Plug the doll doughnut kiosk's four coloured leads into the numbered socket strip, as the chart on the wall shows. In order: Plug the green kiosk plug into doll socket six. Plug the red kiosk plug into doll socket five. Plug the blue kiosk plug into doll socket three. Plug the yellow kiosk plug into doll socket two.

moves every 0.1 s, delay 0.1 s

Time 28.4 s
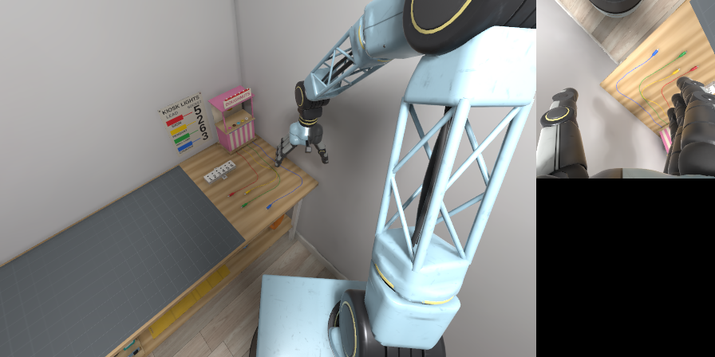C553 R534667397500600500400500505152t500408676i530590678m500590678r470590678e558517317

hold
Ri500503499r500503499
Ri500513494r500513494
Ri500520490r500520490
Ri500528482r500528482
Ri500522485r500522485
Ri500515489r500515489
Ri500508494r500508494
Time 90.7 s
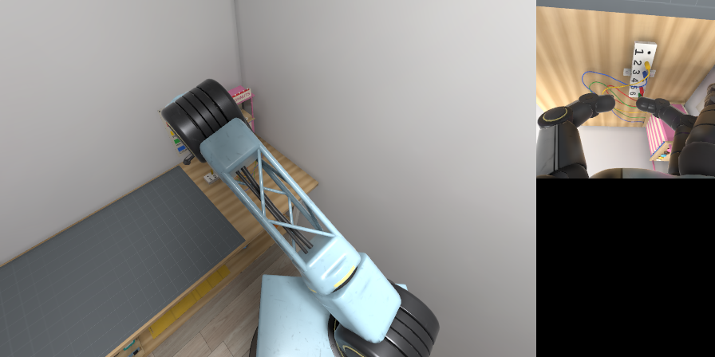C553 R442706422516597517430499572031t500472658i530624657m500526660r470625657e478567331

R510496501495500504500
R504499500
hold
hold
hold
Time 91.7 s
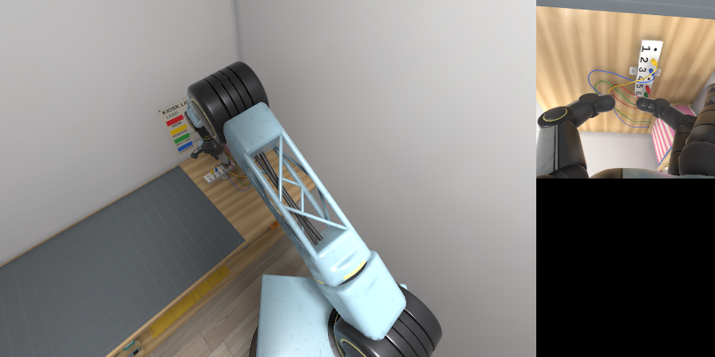C553 R447704423510599510431500572031t500472658i530624657m500526660r470625657e486564337

hold
hold
hold
hold
hold
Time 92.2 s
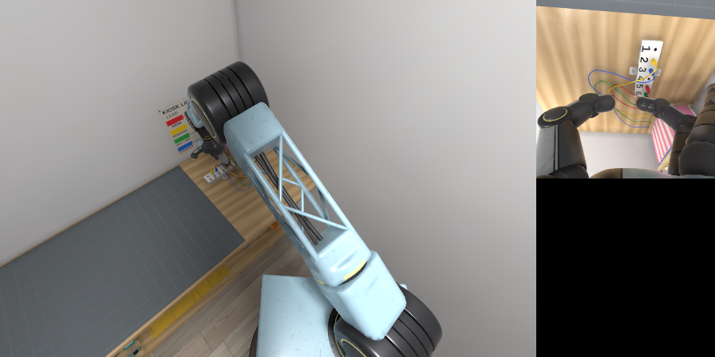C553 R447704423510599510431500572031t500472658i530624657m500526660r470625657e486564337

done
